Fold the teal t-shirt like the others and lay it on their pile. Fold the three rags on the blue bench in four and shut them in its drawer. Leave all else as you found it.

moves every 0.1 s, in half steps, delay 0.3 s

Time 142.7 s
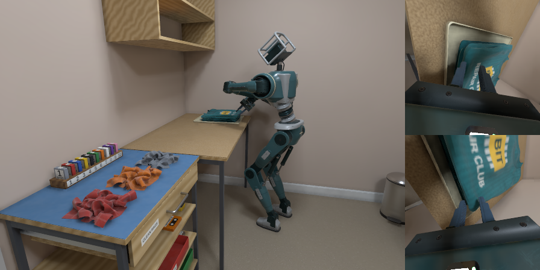C515 R594602837434572522432431523029e696597816 L579601793433571522433430522029e553542744

R498488494 L494476477497504490500e481448477
R496492495 L488478471497506490500e474462469
R496494495 L485478466495506491500
R499494496 L479480463495506491500
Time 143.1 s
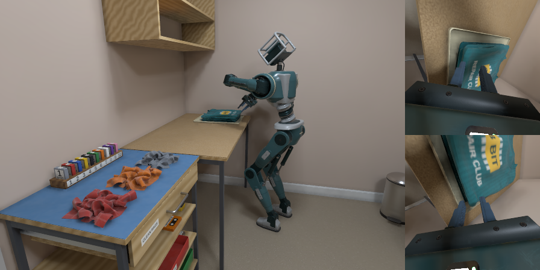C515 R597596835434572522432430523032e698596818 L582595789436573521431432525032e554528744

R499494496500500500503 L477482460495504488503
R499494496 L473484455495504488500
R496496495 L466484450495504491503
R497496497 L461486444495506491500
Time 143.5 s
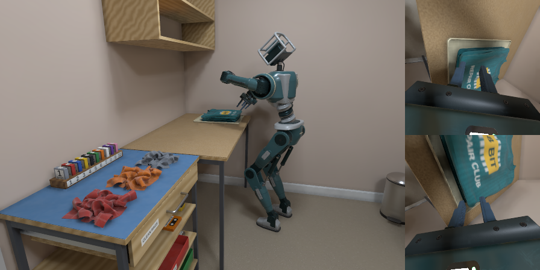C515 R597595834434572522432431523032e697596818 L578590781443579522427439530032e547522737

R497496497 L457488442495506491500
R497496497 L449490439497506490500e458486397
R497498497500500500503 L442492437497504490500e459492383
L434492433497504490500e466500366
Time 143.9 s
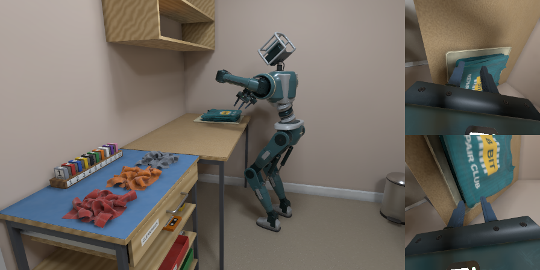C515 R597594833434572522432430523035e696596819 L571586771450584521424446535036e538520723

R499500498500500500504 L429494431495506491503e477506357
R499500498 L426496434495506491500
R499498498 L429498440496504493500
L439498452498502494500
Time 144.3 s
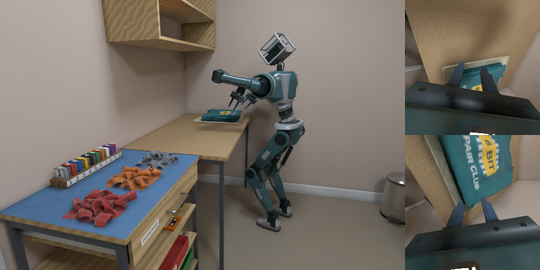C515 R596593833434572522432430523039e695596819 L557585757457588521421452539038e529519698

R498500501 L455500465499502496500
L475500482
L492500494
R500500500
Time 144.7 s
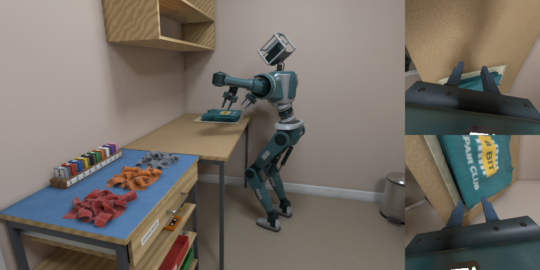C515 R596593832434572522432430523039e695596819 L543584745462591520420458543039e528522670

L500500500
hold
B500502502
B499506505
B497511509
B496516512
